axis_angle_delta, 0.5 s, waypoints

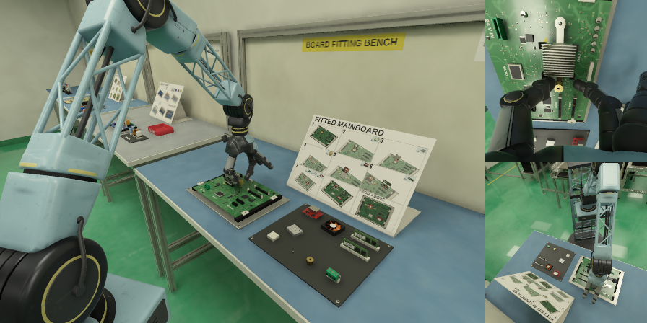R 746 -75 57, 0 0 -100, 85 -53 0, 31, tips 0 -31 177, 30 124 157, 0 23 178, -30 125 157. Base. Camera -104 -378 527, 86 30 -41, 31 -95 -5

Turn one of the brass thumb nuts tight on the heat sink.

position: -3.6 0.1 0.0; rotation: -0.18 -0.86 -0.48 0.3; gripper: 1.5; thumb: 0.0 0.6 -0.1; middle: 0.0 0.0 0.0; ring: 0.0 0.0 0.0
base: 0.0 0.0 0.0
